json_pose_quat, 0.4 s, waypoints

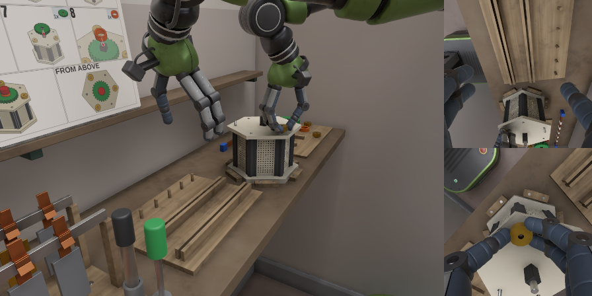R 415 151 140, 3 3 -100, 58 81 4, 15, tips 0 -15 144, 12 16 145, -12 18 146. L 475 403 202, -3 -21 -98, 99 -14 0, 99, tips 0 59 146, 12 -58 147, -12 -57 147. Base. Camera 134 776 351, 55 -75 -36, -81 -58 -3
{"right": {"position": [0.415, 0.151, 0.140], "rotation": [0.010, 0.304, 0.952, 0.017], "gripper": 0.015, "thumb": [0.000, -0.015, 0.144], "index": [0.012, 0.016, 0.145], "middle": [-0.012, 0.018, 0.146]}, "left": {"position": [0.475, 0.403, 0.202], "rotation": [0.069, 0.752, 0.651, -0.081], "gripper": 0.099, "thumb": [0.000, 0.059, 0.146], "index": [0.012, -0.058, 0.147], "middle": [-0.012, -0.057, 0.147]}, "base": [0.000, 0.000, 0.000]}

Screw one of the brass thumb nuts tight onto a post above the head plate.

{"right": {"position": [0.414, 0.152, 0.140], "rotation": [0.009, 0.750, 0.661, 0.010], "gripper": 0.001, "thumb": [0.000, 0.012, 0.130], "index": [0.012, -0.004, 0.136], "middle": [-0.012, -0.007, 0.135]}, "left": {"position": [0.476, 0.402, 0.202], "gripper": 0.100, "middle": [-0.012, -0.058, 0.147]}}
